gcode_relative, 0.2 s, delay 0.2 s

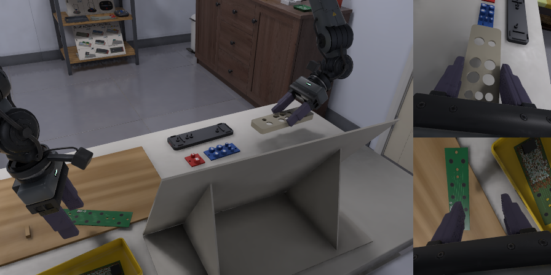R 294 -425 823, 16 23 -96, 72 -69 -4, 58. L 426 181 824, -33 -75 -57, -92 40 0, 55. Base. Camera 763 -655 1316, -49 68 -55, 80 60 3

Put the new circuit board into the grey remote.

T1 G91 G1 X-19.9 Y10.6 Z-2.4 A-5.4 B4.3 C-3.8 S58.2
T2 G91 G1 X0.0 Y0.0 Z0.0 A0.0 B0.0 C0.0 S45.4
